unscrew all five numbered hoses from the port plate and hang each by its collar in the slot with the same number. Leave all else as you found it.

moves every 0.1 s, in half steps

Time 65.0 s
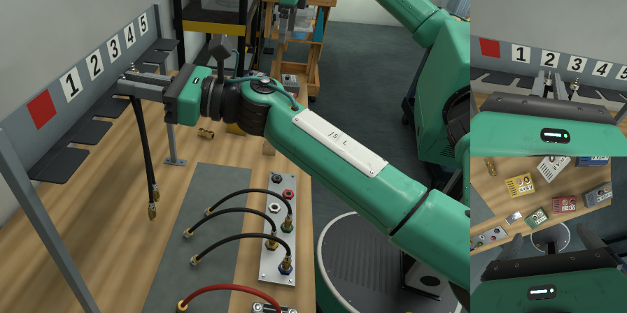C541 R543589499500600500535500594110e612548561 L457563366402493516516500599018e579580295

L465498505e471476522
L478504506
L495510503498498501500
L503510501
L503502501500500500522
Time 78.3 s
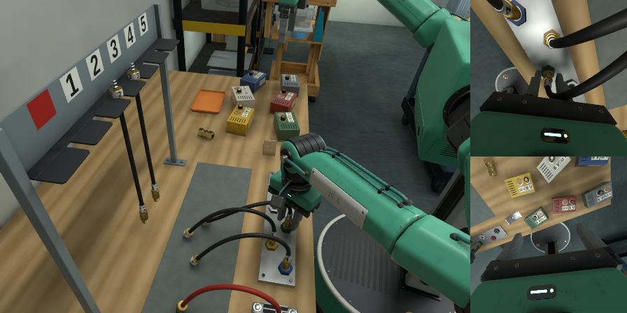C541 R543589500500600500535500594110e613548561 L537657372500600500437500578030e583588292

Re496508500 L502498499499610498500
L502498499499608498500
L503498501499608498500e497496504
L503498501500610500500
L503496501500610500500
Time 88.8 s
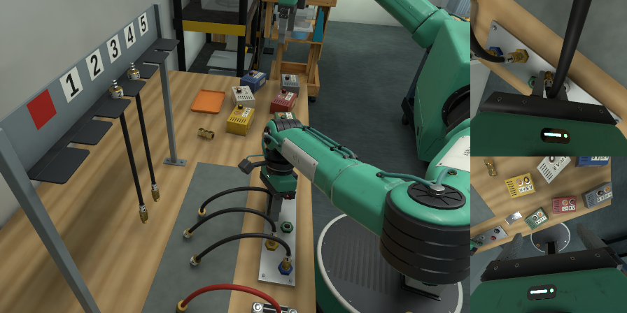C541 R543589500500600500535500594110e612548561 L528659377495596471474527593017e561579309

Le495512504
hold
hold
hold
hold
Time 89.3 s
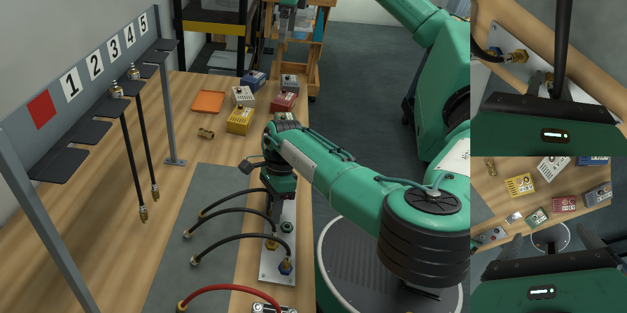C541 R544588500500600500535500594110e612549561 L528660377496596471474527593029e561581309

hold
L509468514500500500515
L513436527
L510422540503502501500
L497426537504502500515
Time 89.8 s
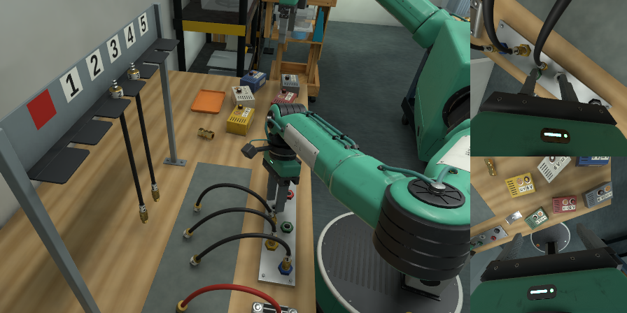C541 R544588499500600500535500594110e612549561 L529649381495596471474527593045e560577311

L463442535512502501500e490474516
L429458533517504503500
L412468528519504502500
L407476523520504504500
L405486514516504506500
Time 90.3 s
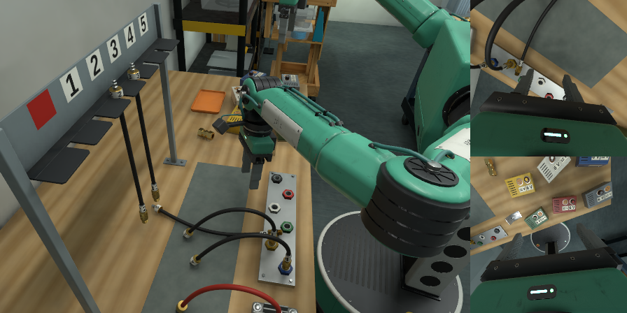C541 R543588499500600500535500594110e612548561 L513638389493598484477514596060e557574315

L404494503512504507500e482500522
L403502495510504507500e481498525
L403506490508504507500e478502528
L404508488506502508500e476508529
L410508487506502508500e475508532
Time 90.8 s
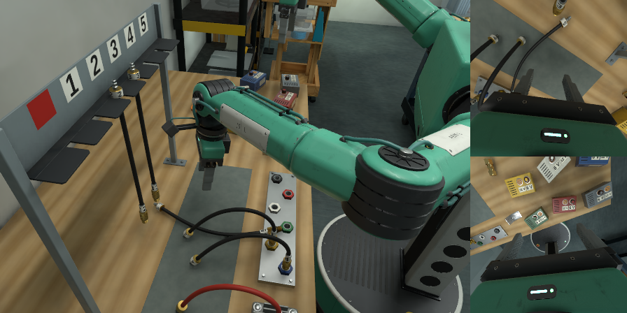C541 R543588499500600500535500594110e612548561 L483639388487599495480502598060e552574321

L446506492
L483502497
hold
hold
L489510501501516506485
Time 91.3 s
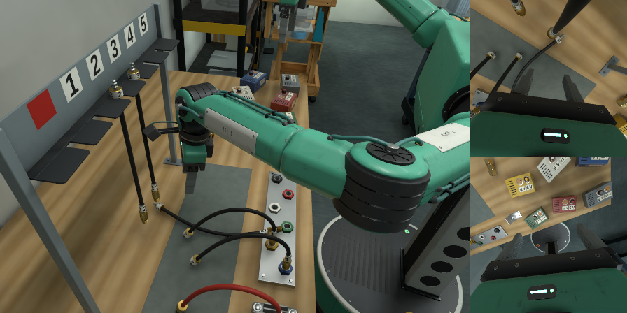C541 R544588499500600500535500594110e612548561 L475640387485599497480500598060e550575324

L476522500501532511500
L472524497501536511500
L472522497502536510500
L473522499503536512500
L473524499501536513500
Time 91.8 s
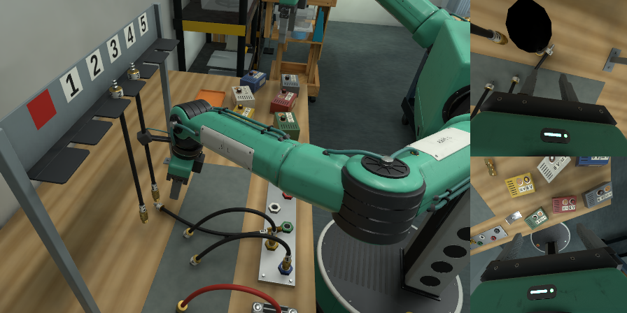C541 R544588499500600500535500594110e612548561 L467647386475597505513498599045e550579322

L473522499501536513500
L473524499503536512500e498512501
L474524501503536512500
L474528501502534510500
L476532505502526508500
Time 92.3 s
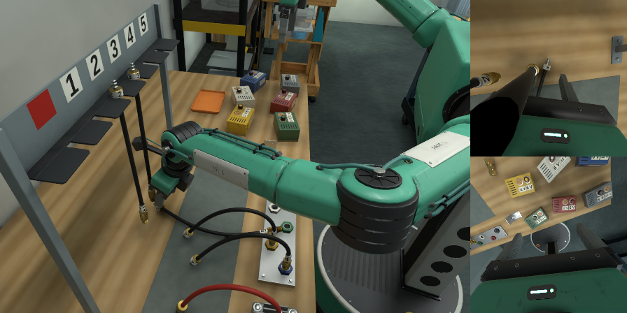C541 R544588499500600500535500594110e612548561 L459654386469594517546499589045e550584322

L478538506501518506500
L483540510
L485538511501502502500
L494522507
L501506502
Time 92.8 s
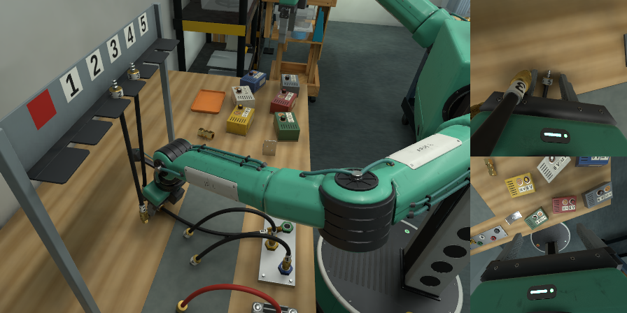C541 R543588499500600500535500594110e612548561 L454664388468593520554500584045e547589326

hold
L502504499500500500460
L503504501500500500460
L504502500499500498460
L504502500501500497477
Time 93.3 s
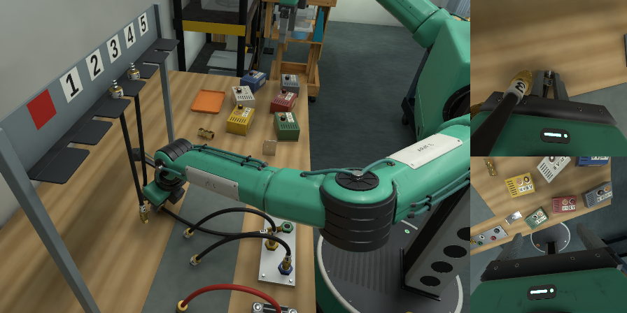C541 R544588499500600500535500594110e612548561 L454664388467592520554501584019e547589326

hold
hold
hold
hold
L522462499506494513500
L538422496513490527500e548474433
